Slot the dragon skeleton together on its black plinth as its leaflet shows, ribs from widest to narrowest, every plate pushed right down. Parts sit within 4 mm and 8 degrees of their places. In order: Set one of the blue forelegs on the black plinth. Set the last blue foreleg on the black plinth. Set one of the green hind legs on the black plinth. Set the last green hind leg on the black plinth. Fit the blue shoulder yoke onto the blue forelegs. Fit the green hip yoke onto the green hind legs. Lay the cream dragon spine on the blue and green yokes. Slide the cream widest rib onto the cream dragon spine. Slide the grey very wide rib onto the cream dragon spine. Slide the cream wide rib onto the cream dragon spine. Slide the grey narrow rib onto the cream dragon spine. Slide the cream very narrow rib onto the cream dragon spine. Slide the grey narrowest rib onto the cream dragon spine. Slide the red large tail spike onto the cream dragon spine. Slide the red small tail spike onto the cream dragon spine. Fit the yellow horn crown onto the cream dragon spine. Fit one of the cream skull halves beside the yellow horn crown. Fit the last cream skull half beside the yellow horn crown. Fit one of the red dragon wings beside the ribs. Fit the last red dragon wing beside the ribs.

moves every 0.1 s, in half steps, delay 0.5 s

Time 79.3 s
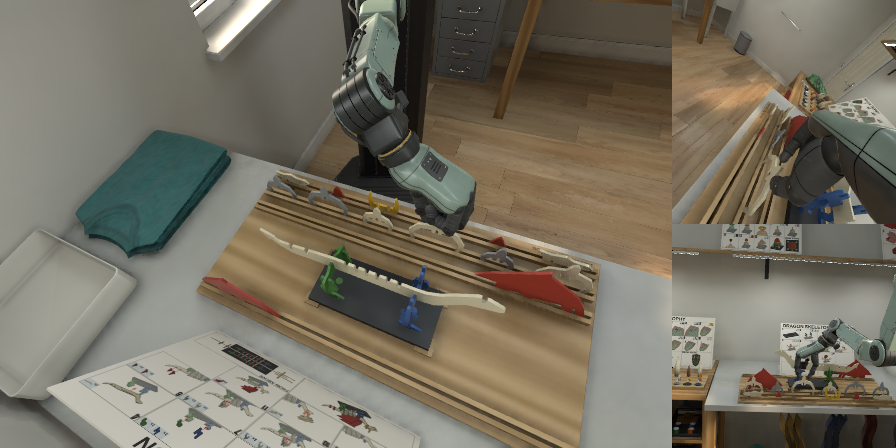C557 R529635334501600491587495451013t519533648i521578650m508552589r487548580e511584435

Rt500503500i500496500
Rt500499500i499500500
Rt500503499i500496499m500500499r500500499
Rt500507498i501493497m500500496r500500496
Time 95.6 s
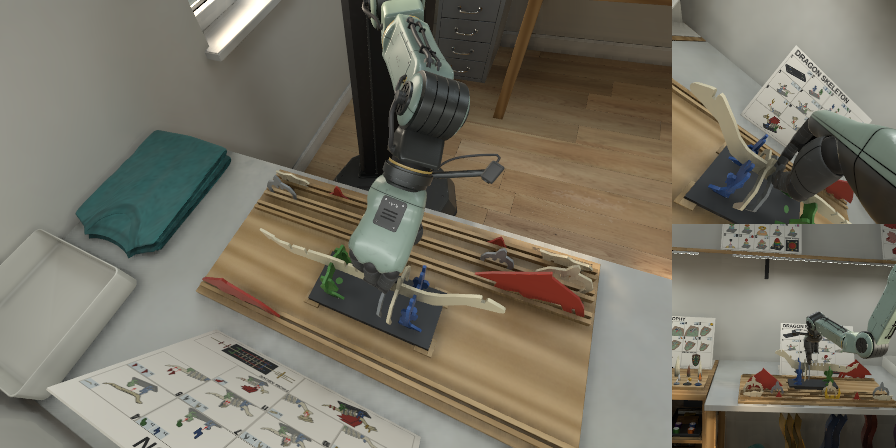C557 R503627305490599496451492413002t519540648i521569650m508554576r487551567e517579421

hold
Rt500499500i500501500
Rt500499500i500501500
Rt500496500i499504500
Rt501493500i499509499m500498504r500498505
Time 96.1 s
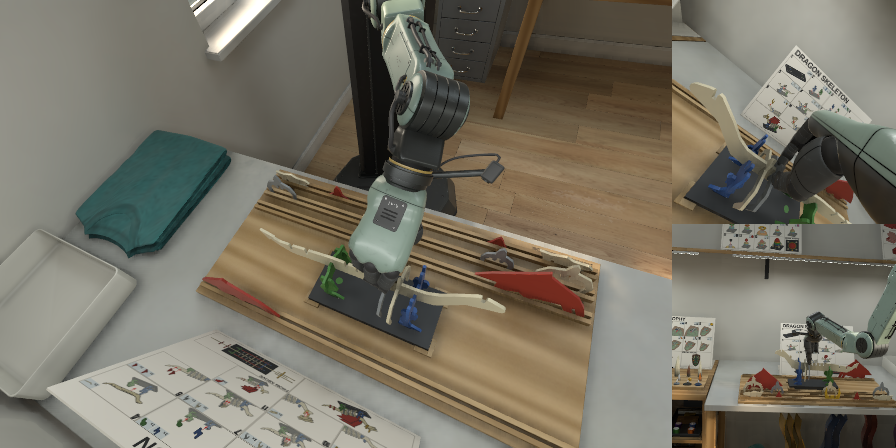C557 R503627305490599496451492413004t519540648i521570651m508554576r487551567e517579421

Rt500493500i499507500m500499504r500498506
R500498500t500497500m500499509r500499508
R500496500t500501500m500500505r500499507
R500486500r500499506
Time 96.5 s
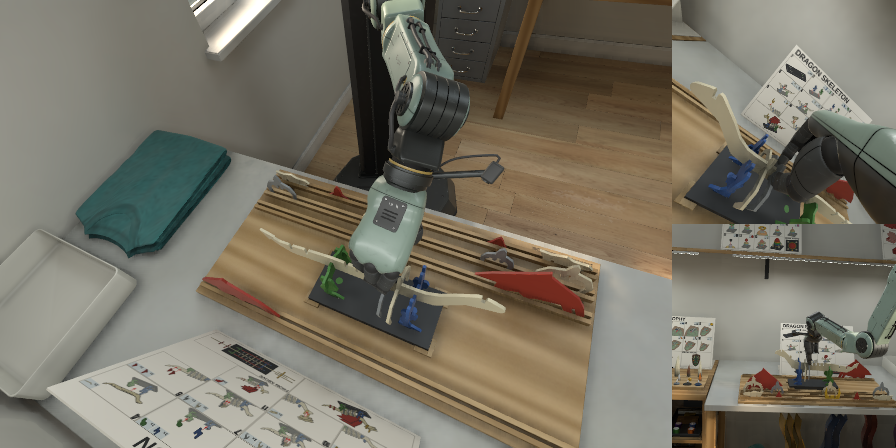C557 R503628305490599497451492413006t519538648i521572650m508554576r487551567e517579421

R500474500m500500503
R506460500500498500500
R520450502500492500500r500500501
R548450502500482500500m500500503
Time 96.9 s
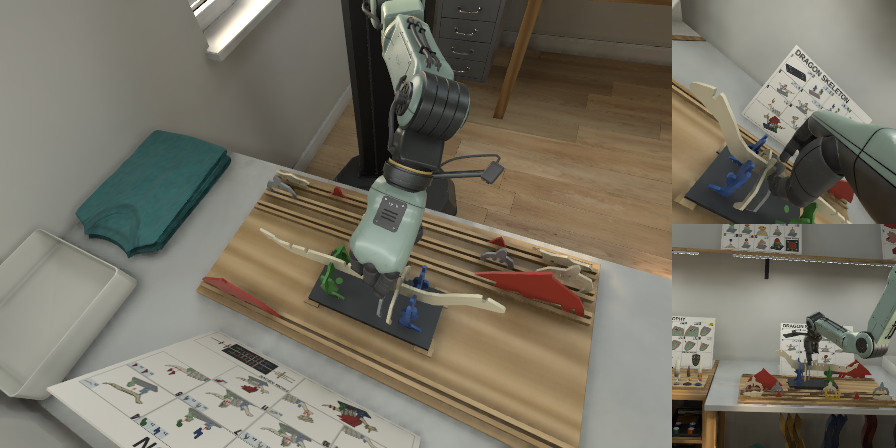C557 R503628305490599497451492413015t519532648i520580650m508553582r487549574e517579421

R576458504502470500500
R592472505502456500500m500500503
R598482505502446500500
R600490506502440498500
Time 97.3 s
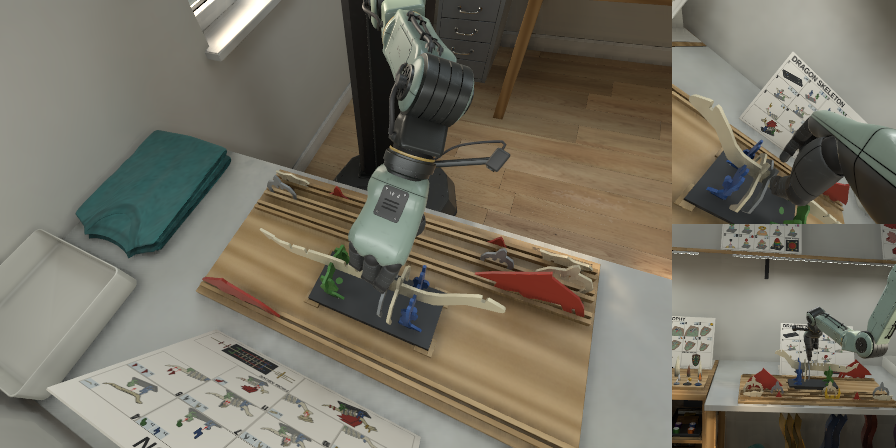C557 R505621305490599496452492413013t520533648i520579650m508552586r487548579e517579421

R600496506502438498500
R600500506502438498500
R602506506502438498500
R602512506500438498500
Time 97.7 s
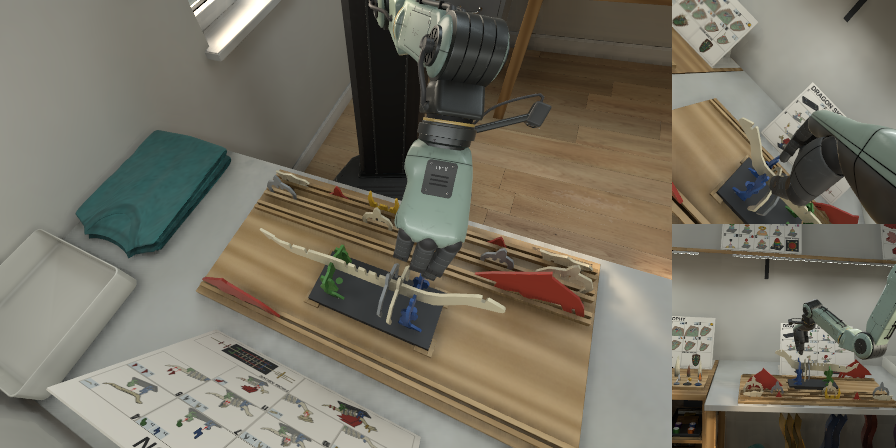C557 R522613306490599494478492403013t520533648i520579650m508552589r487548580e520580422

R600518506500438498500
R596526503502438498500
R592532503502440498500
R586544504502444498500
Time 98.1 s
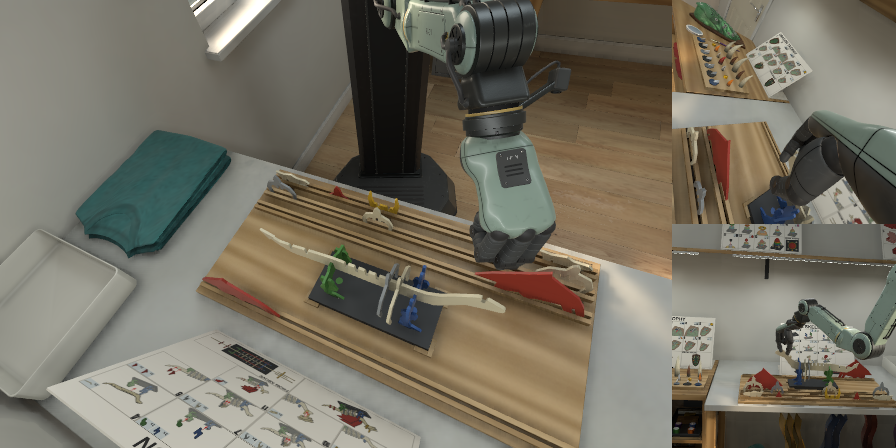C557 R544612307493599492524494403013t520533648i520579650m508552590r487548580e522579422

R574554504502452498500
R548558502500466496500
R526552502500480496500
R510538503500490498500
